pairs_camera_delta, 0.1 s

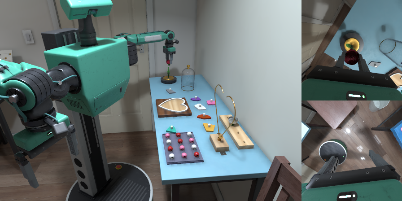R -239 162 523, 5 89 45, -49 42 -76, 110. L 149 -313 1684, 4 89 46, 51 37 -77, 39. Base. Camera 654, -5 -89 -45

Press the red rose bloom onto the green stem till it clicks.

R: position x=+0 y=+0 z=+0 | L: position x=+0 y=+1 z=-1 rotation rx=-0.1 ry=+0.1 rz=-0.2 grip=-11 | base forward=+0 left=+0 turn_left=+0.0
